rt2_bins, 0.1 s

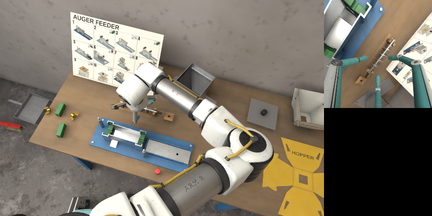R 518 -289 86, 32 -3 -95, 93 -19 32, 75, tips 0 -44 200, 38 22 199, -38 22 200. Base. Camera 72 -327 933, 46 -6 -89, -5 -100 4

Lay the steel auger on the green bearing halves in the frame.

0 128 128 128 128 128 128 145 128 128 128 128 128 128 128 128 128 128 128 128
